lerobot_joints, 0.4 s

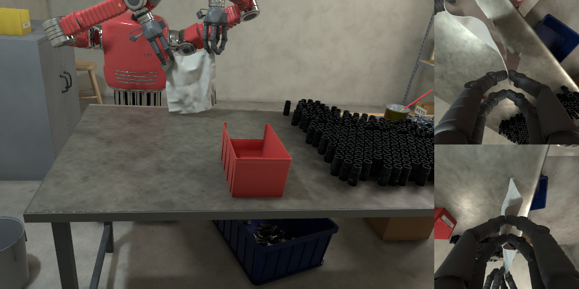R joints 114 6 -66 85 99 -86 -98, 510 150 993, 5 49 -87, -100 -1 -6, 0, tips 18 -6 148, 18 6 147, -18 6 148, -18 -5 147. L joints -20 130 60 92 119 -99 -10, 531 325 1041, 12 1 -99, -68 73 -8, 0, tips 20 7 148, 18 -6 148, -18 -4 147, -18 5 148. Torso joints 219. Camera 1848 148 1298, -88 15 -44, 13 99 8
{"right_j1.pos": 114.4, "right_j2.pos": 6.1, "right_j3.pos": -66.3, "right_j4.pos": 85.0, "right_j5.pos": 99.4, "right_j6.pos": -85.8, "right_j7.pos": -98.3, "right_grip.pos": 0, "right_thumb_x.pos": 17.9, "right_thumb_y.pos": -6.4, "right_thumb_z.pos": 147.9, "right_index_x.pos": 18.4, "right_index_y.pos": 6.0, "right_index_z.pos": 147.3, "right_middle_x.pos": -18.4, "right_middle_y.pos": 6.5, "right_middle_z.pos": 148.1, "right_ring_x.pos": -18.4, "right_ring_y.pos": -4.9, "right_ring_z.pos": 147.2, "left_j1.pos": -20.1, "left_j2.pos": 130.3, "left_j3.pos": 60.4, "left_j4.pos": 92.4, "left_j5.pos": 119.4, "left_j6.pos": -98.7, "left_j7.pos": -10.1, "left_grip.pos": 0, "left_thumb_x.pos": 19.5, "left_thumb_y.pos": 7.4, "left_thumb_z.pos": 148.0, "left_index_x.pos": 18.4, "left_index_y.pos": -5.5, "left_index_z.pos": 147.6, "left_middle_x.pos": -18.4, "left_middle_y.pos": -4.0, "left_middle_z.pos": 147.1, "left_ring_x.pos": -18.4, "left_ring_y.pos": 4.7, "left_ring_z.pos": 147.5, "t1.pos": 218.8}

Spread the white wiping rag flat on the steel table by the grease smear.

{"right_j1.pos": 119.2, "right_j2.pos": 3.7, "right_j3.pos": -68.4, "right_j4.pos": 82.0, "right_j5.pos": 101.3, "right_j6.pos": -89.7, "right_j7.pos": -97.6, "right_grip.pos": 0, "right_thumb_x.pos": 18.4, "right_thumb_y.pos": 32.0, "right_thumb_z.pos": 118.3, "right_index_x.pos": 18.4, "right_index_y.pos": -43.2, "right_index_z.pos": 103.0, "right_middle_x.pos": -18.4, "right_middle_y.pos": -44.1, "right_middle_z.pos": 101.8, "right_ring_x.pos": -18.4, "right_ring_y.pos": 43.8, "right_ring_z.pos": 103.5, "left_j1.pos": -18.2, "left_j2.pos": 127.9, "left_j3.pos": 58.9, "left_j4.pos": 95.5, "left_j5.pos": 119.6, "left_j6.pos": -98.9, "left_j7.pos": 7.5, "left_grip.pos": 0, "left_thumb_x.pos": 18.4, "left_thumb_y.pos": -31.8, "left_thumb_z.pos": 118.7, "left_index_x.pos": 18.4, "left_index_y.pos": 44.9, "left_index_z.pos": 101.9, "left_middle_x.pos": -18.4, "left_middle_y.pos": 43.7, "left_middle_z.pos": 102.9, "left_ring_x.pos": -18.4, "left_ring_y.pos": -44.2, "left_ring_z.pos": 102.3, "t1.pos": 216.6}
